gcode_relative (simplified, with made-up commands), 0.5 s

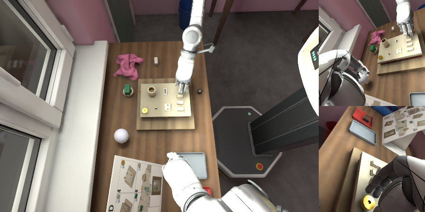R 481 -129 86, 1 -1 -100, 30 96 -1, 34, tips 15 26 134, 26 75 135, 7 76 135, -11 44 70. L 532 269 288, 0 0 -100, -50 86 0, 74, tips 9 10 133, 16 -112 134, 6 -47 80, -11 -43 71. Base. Camera 578 290 871, 2 -37 -93, -100 0 -3

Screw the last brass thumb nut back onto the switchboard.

T1 G91 G1 X1.4 Y0.3 Z-2.3 A0.1 B0.0 C59.2 S25.5
T1 M100 (thumb) 1.1 5.4 0.0
T1 M100 (index) 0.0 -5.3 0.0
T1 M100 (middle) -0.2 -6.0 0.3
T2 G91 G1 X0.4 Y-0.1 Z-0.1
